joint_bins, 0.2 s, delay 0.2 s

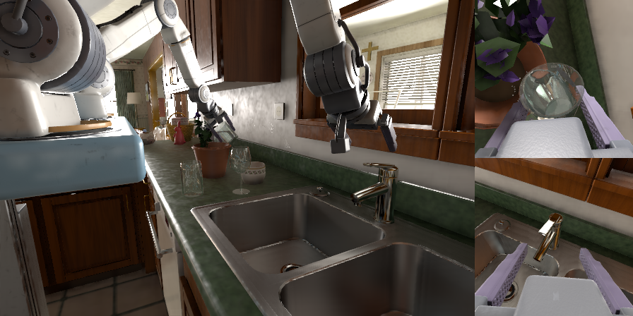R joints 8 38 122 -39 -40 15, 828 -159 411, 77 30 -56, 37 -93 0, 80. L joints 35 45 106 -4 -16 63, 777 527 369, 59 39 -70, 78 -8 61, 66. Torso joints 927. Camera 344 -543 503, 40 89 -21, 91 -42 -2

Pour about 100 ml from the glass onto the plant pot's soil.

128 128 128 128 128 128 254 130 129 128 116 123 147 178 128
